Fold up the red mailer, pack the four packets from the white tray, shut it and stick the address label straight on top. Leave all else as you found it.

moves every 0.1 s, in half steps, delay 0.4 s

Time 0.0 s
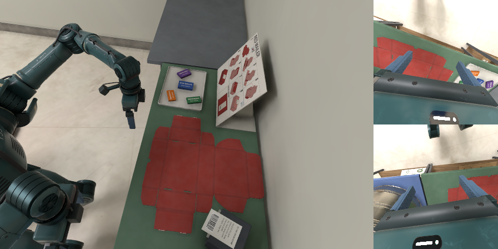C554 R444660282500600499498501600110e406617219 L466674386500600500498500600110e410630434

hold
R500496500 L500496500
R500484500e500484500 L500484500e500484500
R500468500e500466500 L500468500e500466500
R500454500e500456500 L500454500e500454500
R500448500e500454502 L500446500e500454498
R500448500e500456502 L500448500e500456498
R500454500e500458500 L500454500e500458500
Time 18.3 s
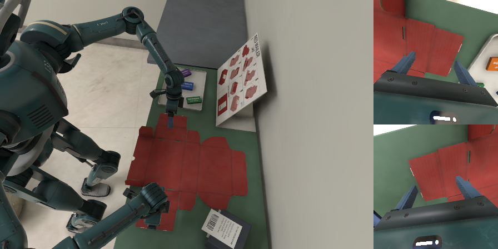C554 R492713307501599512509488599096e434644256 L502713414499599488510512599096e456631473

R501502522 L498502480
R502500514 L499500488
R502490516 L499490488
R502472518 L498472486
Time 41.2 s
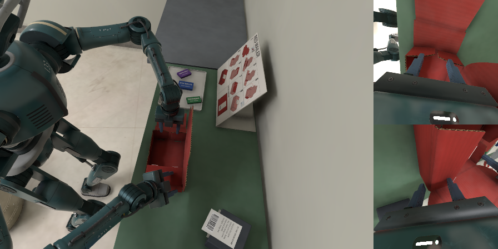C554 R505700332553567552472455585054e427644250 L500703389501600499600499492057e466630454

R502506500498500502494
R500512500486508504500
R498518500474516503489
R498518502470520502500
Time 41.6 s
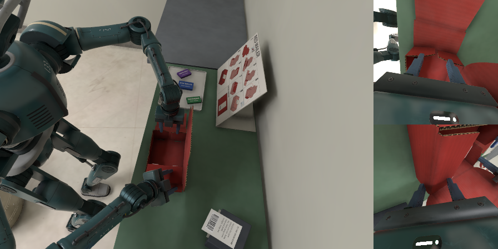C554 R505702335552564556470452582054e428645251 L500703389501600499600499492057e466630455

R498520502470522502493
R498522498468522502500
R494526501470522504490
R493532495470522506500
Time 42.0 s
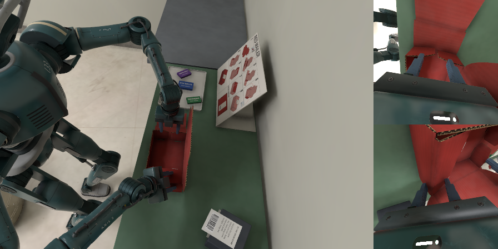C554 R504704335554571545477462589043e430645253 L500703389501600499600499492057e466630455

R491534495472518505490 L502516502502500502505
R495528493476514505500
R497524492484510504490 L500516502
R497526488486510504490
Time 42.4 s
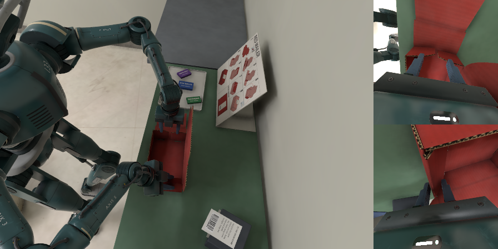C554 R504706333560577521491480598028e436648258 L500703389501600499600499492057e466630454

R499526488486508504500
R501534488488508499496
R502538486489506495500e506514513
R502544486490506497500e508512515
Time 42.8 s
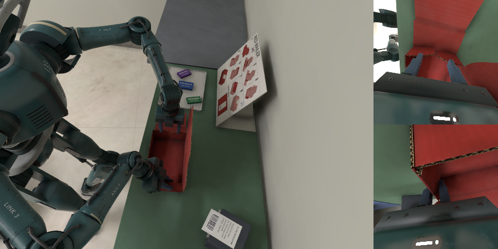C554 R503710332560580501503496600016e441649265 L500703390501600500600499492062e466630454

R502502500500500502500 L504502500500500500500
hold
hold
hold
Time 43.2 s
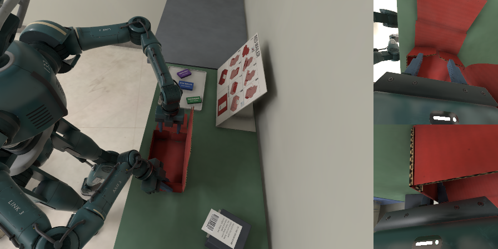C554 R504713330563577493508503600011e443651267 L500703390500600500600500493062e466630454

hold
R500504498498502500500 L500506500
R498510496498504500500 L500510500
R497516494496506500500
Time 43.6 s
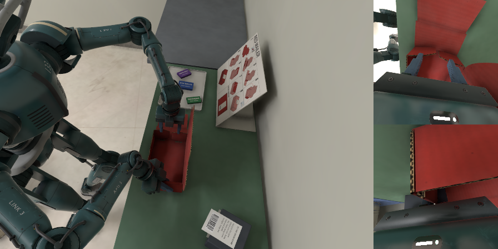C554 R504713331562578494507502600009e443650267 L500703389501600500600499492061e466630454

R499518494494506499500
R501520492492508499500 L500510502
R501526490490508499500
R501532488488508501500
R501538488
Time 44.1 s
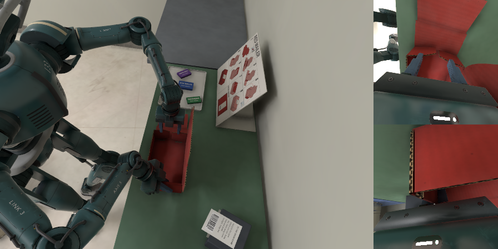C554 R503714330562578493509502600010e443651267 L500703389501600499600499492062e466630454

R501544488490508501500
R501548488490508501490
R501548488492508501509
R501548490492506501510 L500510500500500502510
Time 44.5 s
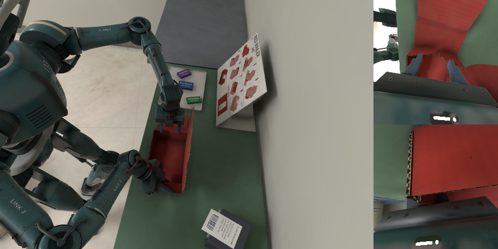C554 R503714330563577490511505599012e443652269 L500703389501600499600499493061e466630454

R501548490490506501505 L500502500
R501538496496502497500 L500494502
L492476501
R504534498497500494500 L488460501
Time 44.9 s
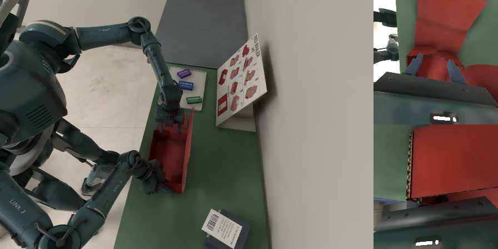C554 R503715330563577490511504599011e443652268 L500703389501600499600499493061e466630454

R502524500502498500500 L490470499
R500512504506496503500
R502506502
R504504500 L502500500
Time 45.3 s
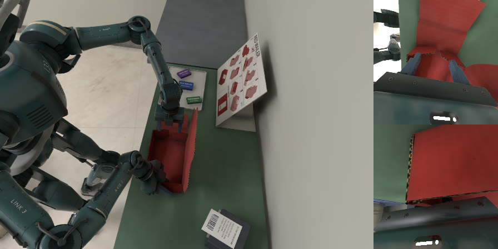C554 R503716330560579490511504599022e443652269 L499701390500600500600500493071e466629455

R504506500499500494500
hold
hold
hold
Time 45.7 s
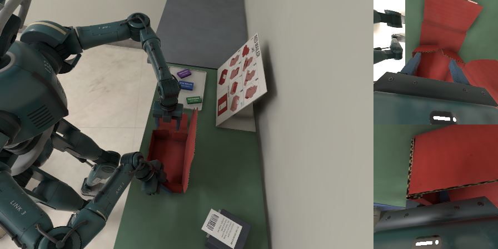C554 R502716331557582494509501600016e443652268 L498697390500600499600500493071e465628456

L500502500
L498502498
hold
L500500500
hold
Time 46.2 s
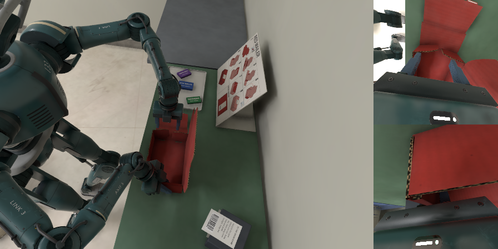C554 R503716331558581494509501600016e443652268 L498697390500600499600500493071e465627456

hold
R502510500500500498492 L501502510496488502493
R502510500502498498500 L501502522491474505486
L501502528487466506500
L501502526487466506491e482502536
L501502524487468508500
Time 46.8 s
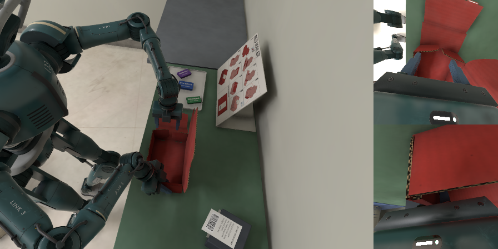C554 R503716331558581494509501600016e443652268 L497697390500600499600500493071e465627456

L501500526487468508493
L501502526487468506500
L503502526487466506494
L503504526487466508500
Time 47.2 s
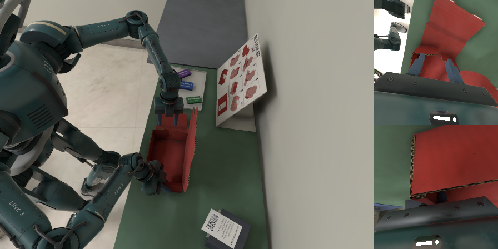C554 R503716331559581496508500600009e442652267 L497697395498600491599503514050e462628464

L505504528489468507493
L506506530489468507500
L508508529487468506494
L510510529487466506500
